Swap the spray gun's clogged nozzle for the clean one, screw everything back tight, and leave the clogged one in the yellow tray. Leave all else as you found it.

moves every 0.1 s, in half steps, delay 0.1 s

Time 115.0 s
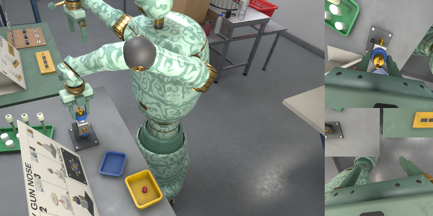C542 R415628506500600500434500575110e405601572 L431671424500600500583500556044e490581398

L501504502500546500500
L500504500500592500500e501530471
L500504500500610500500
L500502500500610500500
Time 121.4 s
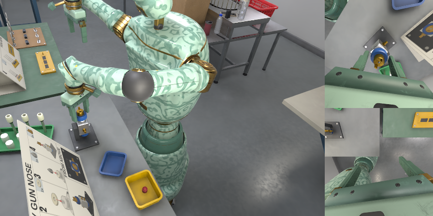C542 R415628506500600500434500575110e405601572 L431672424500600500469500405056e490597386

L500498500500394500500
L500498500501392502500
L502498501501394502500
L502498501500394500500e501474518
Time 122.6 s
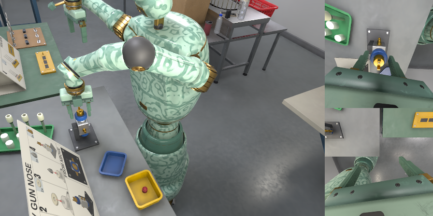C542 R415628506500600500434500575110e405601572 L431672424500600500592500539056e489581399

hold
hold
L502498501500500500460
L502498501500500500460
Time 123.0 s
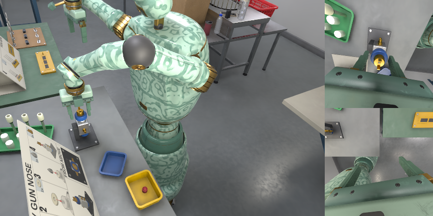C542 R415628506500600500434500575110e405601572 L431672424500600500592500540045e489581399

L500498500501500502460
L500498500501500502490
L500498500498508501490
L500500500498544501490
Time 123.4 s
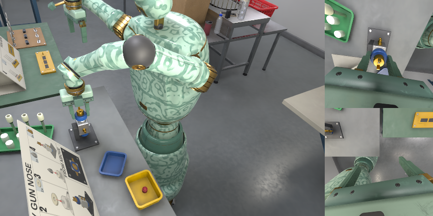C542 R415628506500600500434500575110e405601572 L431672424500600500593500538045e489581398

L500500500500584500500
L500500500501604502500
L500500500501610502500
L500500500500610500500e503536470
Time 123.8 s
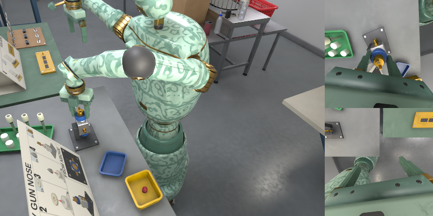C542 R415628506500600500434500575110e405601572 L432672424500600500595500469045e490589391

L500500500500608500500
L498500501500608500500
L498498501500608500500
L498498501502608499500
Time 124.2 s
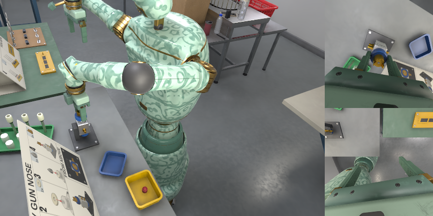C542 R415628506500600500434500575110e405601572 L432672424500600499543500410045e490597386

L498500501500608500500
L498498501500606500500
L498498501500608500500
L499500502501608502500
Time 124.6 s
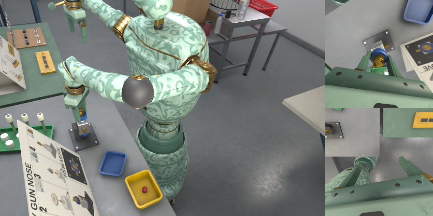C542 R415628506500600500434500575110e405601572 L432672424500600500465500407045e490606382

L499500502500608500500
L499500502500606500500
L499500502502606499500
L499500502502608499500
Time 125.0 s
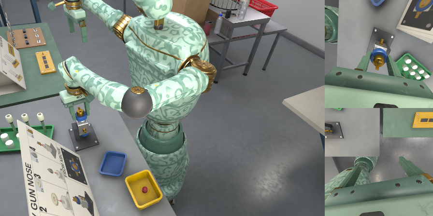C542 R415628506500600500434500575110e405601572 L432672424500600499408500461045e490614381

L499500502502608499500
L499500504500608500500
L501500504500608500500
L501500504502608499500
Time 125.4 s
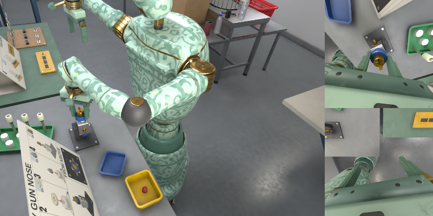C542 R415628506500600500434500575110e405601572 L431672424500600499408500539045e489623380

L501500504499608498500
L501500504499608498500
L501500504499608498500e497544511
L501500504499608498500
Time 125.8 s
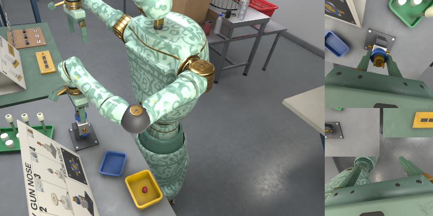C542 R415628506500600500434500575110e405601572 L431672424500600500464500593045e489631382

L502500501499608498500
L502500501500608500500
L502500501500608500500
L502500501500608500500e497510505
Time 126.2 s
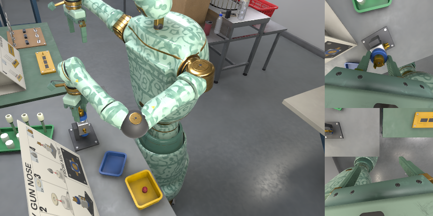C542 R415628506500600500434500576110e405601572 L431672424500600500543500590045e488639384

L502500501500608500500
L502500501500606500500
L502500501498600501500
L502500499498564501500
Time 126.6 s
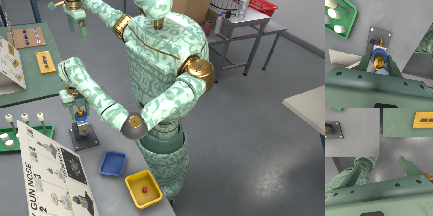C542 R415628506500600500434500575110e405601572 L431672425500600500594500533045e488642386

hold
L500500500500502500500
hold
hold
L502500499500500500511
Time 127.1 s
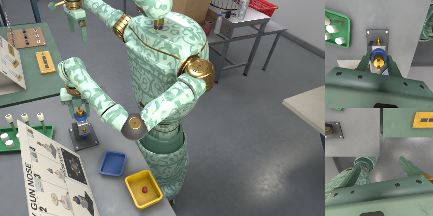C542 R415628506500600500434500575110e405601572 L431672425500600500597500523045e488643387

hold
hold
L501498502
L501498502500492500500
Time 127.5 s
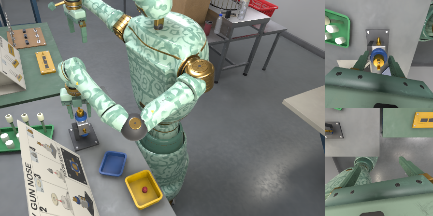C542 R415628506500600500434500575110e405601572 L432672424500600500597500523056e488643386

L500498500500454500500
L500498500500416500500
L500498500501396502500e503470487
L502500499501392502500
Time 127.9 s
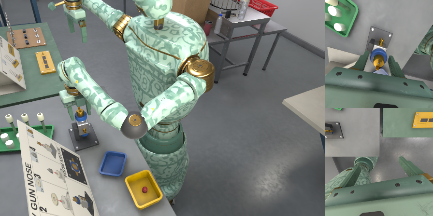C542 R415628506500600500434500575110e405601572 L431672425500600500572500570056e488638384

L502500499500394500500
L500498500500394500500
L500498500500392500500
L502498499501394502500e502468493
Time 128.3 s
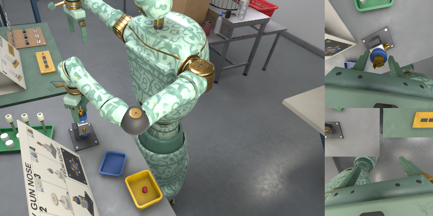C542 R415628506500600500434500575110e405601572 L431672424500600500500500600056e489629382

L502498499501394502500
L500498500500394500500
L500498500502394499500
L501498502500392500500
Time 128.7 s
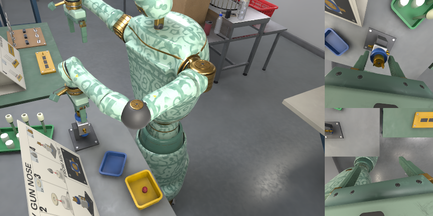C542 R415628506500600500434500575110e405601572 L431672424500600500428500569056e489621381

L502498501500394500500
L502498499501394502500
L502498499501394502500
L500498500500392500500
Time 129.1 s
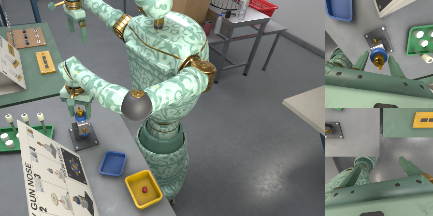C542 R415628506500600500434500575110e405601572 L432672424499600500400499496056e490613381

L501498502502392499500
L501498502502394499500
L502498499500394500500
L502498499500394500500
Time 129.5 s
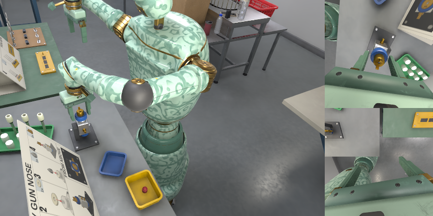C542 R415628506500600500434500575110e405601572 L431672424500600500434500425056e490604383

L501498502500394500500
L500498500500392500500
L500498500500392500500
L502498499500394500500
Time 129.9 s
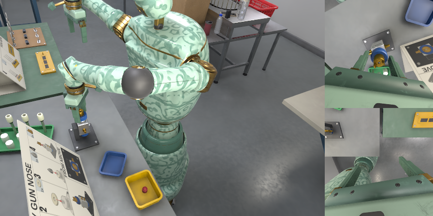C542 R415628506500600500434500575110e405601572 L431672424500600500509499400056e490596387

L502498499500394500500
L502500501501394502500
L501500502501392502500e501470520
L500498500500392500500e499488511
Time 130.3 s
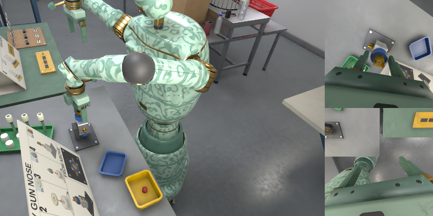C542 R415628506500600500434500575110e405601572 L431672424500600500578500438056e490588392

L500498500502394499500e500490508
L502498499500394500500
L502498501500394500500
L501498502500402500500
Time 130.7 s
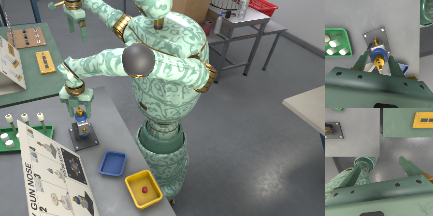C542 R415628506500600500434500575110e405601572 L431672424500600500599500513056e489583396

L500500500500438500500
hold
hold
hold
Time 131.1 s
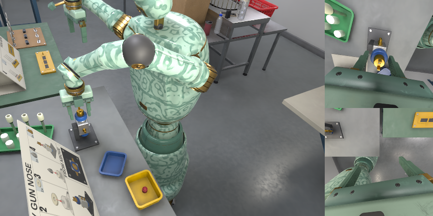C542 R415628506500600500434500575110e405601572 L431672424500600500592500540056e489581399

L502498501500500500460
L501498502500500500460
L500498500500500500460
L500500500501500502490
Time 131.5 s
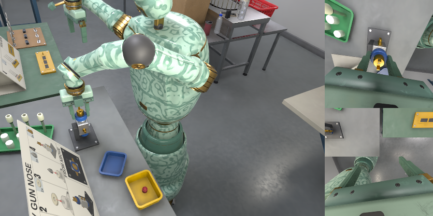C542 R415628506500600500434500575110e405601572 L431672424500600500592500540044e489581399

L500500500501508502490
L500500500500544500490
L500500500500584500500
L500500500500602500500
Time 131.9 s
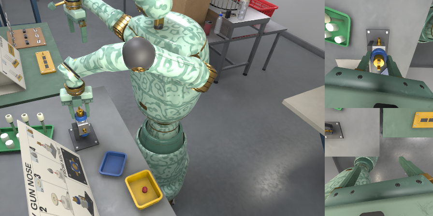C542 R415628506500600500434500575110e405601572 L431672424500600500600500509044e489584395

L500500500500606500500
L500500500501606502500
L500500500500606500500
L500500500500606500500
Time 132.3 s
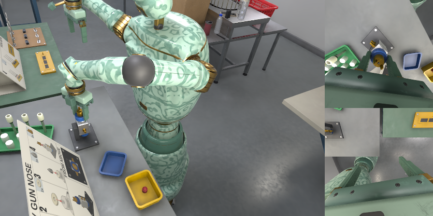C542 R415628506500600500434500575110e405601572 L432672424500600500576500435044e490593388

L498500501500606500500
L498500501500604500500
L498500501500604500500
L498500501500604500500
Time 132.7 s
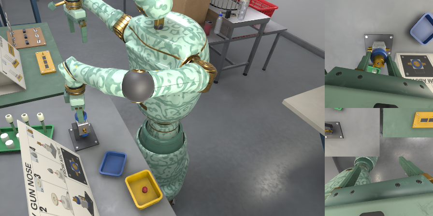C542 R415628506500600500434500575110e405601572 L432672424500600500507500400044e490602384

L498500501500604500500
L499500502500606500500
L499500502500606500500
L499500502500606500500
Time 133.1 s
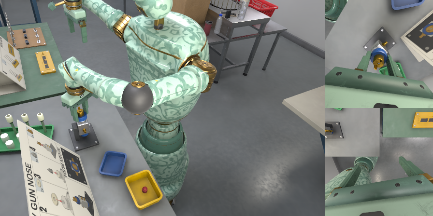C542 R415628506500600500434500575110e405601572 L432672424500600500434500425044e490610381

L499500502500606500500
L499500502500606500500
L499500502500606500500
L501500502500606500500
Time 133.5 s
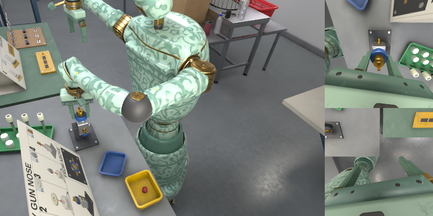C542 R415628506500600500434500575110e405601572 L432672424500600500400500494044e490619380

L501500502500606500500
L501500504499604498500
L501500504499606498500
L501500504499606498500
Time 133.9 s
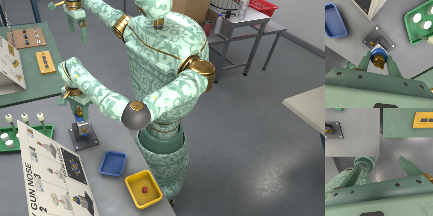C542 R415628506500600500434500575110e405601572 L431672424500600500426500567044e489626381

L501500502499606498500
L501500502499606498500e495540512
L502500501498606501500
L502500501498606501500
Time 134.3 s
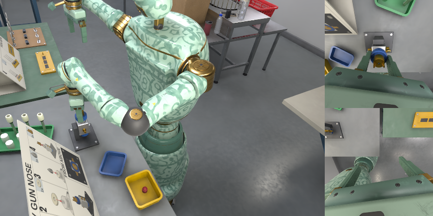C542 R415628506500600500434500575110e405601572 L431672424500600500497500600044e489635383

L502500501498604501500
L502500501500604500500e498518509
L502500501498600501500e499504504
L502500501498564501500
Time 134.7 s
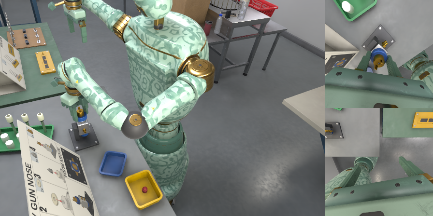C542 R415628506500600500434500575110e405601572 L431672424500600500566500575045e489639384

hold
hold
hold
L501500502500504500519
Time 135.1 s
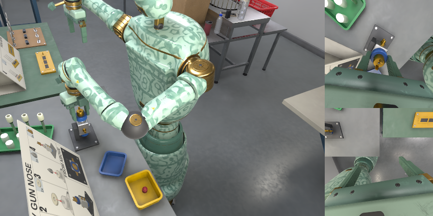C542 R415628506500600500434500575110e405601572 L432672424500600500573500569045e489639384

hold
hold
hold
L502488499
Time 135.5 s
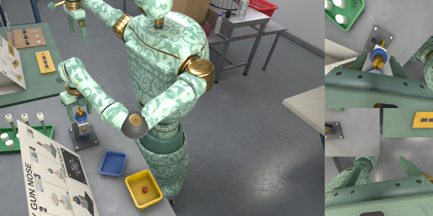C542 R415628506500600500434500575110e405601572 L431672425500600500574500567064e488639385

L500472500
L500450500
L501430502e494428491
L508418500e501412487
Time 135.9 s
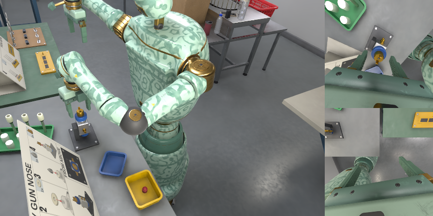C542 R415628506500600500434500575110e405601572 L431662425500600500574501567064e487629383

L522420496
L537430492
L554448486
L558464485
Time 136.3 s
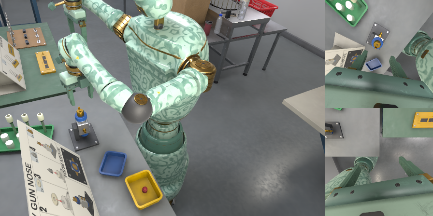C542 R415628506500600500434500575110e405601572 L439648423499600499574501567064e492615378

L553476488
L541482491
L528488495
L515494496
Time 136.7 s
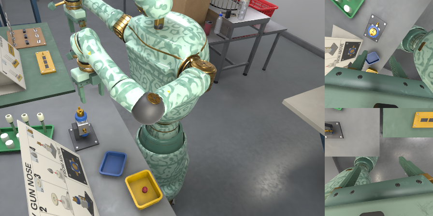C542 R415628506500600500434500575110e405601572 L448644421499600500574501567064e499610374

hold
hold
hold
hold
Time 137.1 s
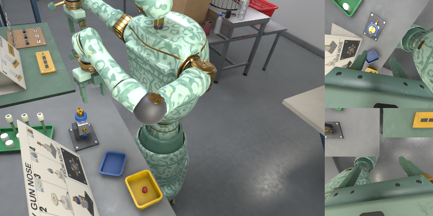C542 R415628506500600500434500575110e405601572 L448643421500600500574500567064e499610373

hold
hold
hold
hold
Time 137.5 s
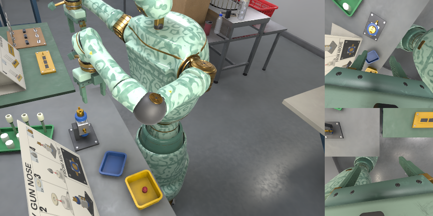C542 R415628506500600500434500575110e405601572 L448643420500600500574500567064e499610373

hold
hold
hold
hold
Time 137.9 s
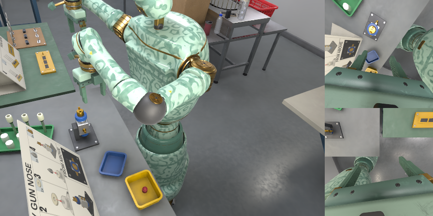C542 R415628506500600500434500575110e405601572 L448643421500600500574500567064e499610373

done
